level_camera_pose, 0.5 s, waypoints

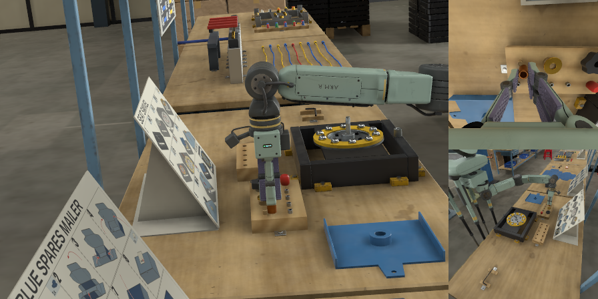R 52 544 1422, 0 100 0, 1 0 100, 18. Base. Camera 614, -3 29 96, 100 9 0
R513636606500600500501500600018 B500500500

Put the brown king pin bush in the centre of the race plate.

R517628612500600500501500600000
